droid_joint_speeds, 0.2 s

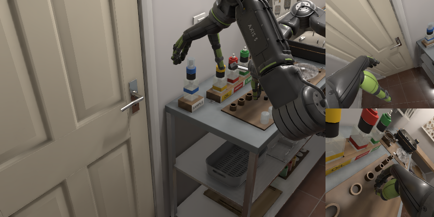R joints 102 27 -124 105 -98 95 -18, 442 -214 45, -1 0 -100, 6 -100 0, 11, tips 15 32 124, 23 58 125, 6 59 125, -10 40 62, -21 39 56. L joints 131 60 -86 91 92 -98 31, 462 340 442, 0 0 -100, -100 0 0, 96, tips 15 12 123, 21 -106 124, 4 -106 125, -13 -107 122, -28 -104 102. Torso joints 457. Base. Camera 117 1093 831, 45 -71 -54, -86 -51 -4

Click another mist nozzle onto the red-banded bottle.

[0.34, 0.20, 0.06, -0.06, -0.03, 0.07, -0.69, 1.00, 0.000, 0.000, 0.000, 0.000, 0.000, 0.000, 0.000, 0.000, 0.000, 0.000, -0.001, -0.008, 0.000, 0.005, -0.002, 0.00, 0.00, 0.00, 0.00, 0.00, 0.00, 0.00, 0.00, 0.000, 0.000, 0.000, 0.000, 0.000, 0.000, 0.000, 0.000, 0.000, 0.000, 0.000, 0.000, 0.000, 0.000, 0.000, 0.000, 0.000, 0.000, 0.00]
